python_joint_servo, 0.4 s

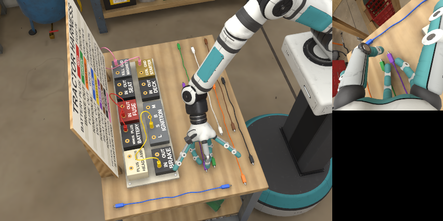R joints -8 45 107 71 48 38, 552 252 33, -1 71 -71, 1 -71 -71, 40, tips 0 -28 147, 113 -37 129, 17 22 147, -16 23 147, -112 -36 129. Torso joints 745. Base. Camera 731 747 1171, -6 -55 -84, -98 18 -5
arm.servo_j([-0.148, 0.789, 1.873, 1.235, 0.837, 0.666])
arm.gripper.move(0.040)
arm.move_thumb(0.000, -0.028, 0.147)
arm.move_index(0.113, -0.037, 0.129)
arm.move_middle(0.017, 0.022, 0.147)
arm.move_ring(-0.016, 0.023, 0.147)
arm.move_little(-0.112, -0.036, 0.129)
torso.move(0.745)
base.move(0.000, 0.000, 0.000)

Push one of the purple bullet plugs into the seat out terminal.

arm.servo_j([-0.157, 0.804, 1.868, 1.252, 0.825, 0.656])
arm.move_thumb(0.000, -0.028, 0.146)
arm.move_middle(0.016, 0.024, 0.146)
arm.move_little(-0.113, -0.036, 0.129)
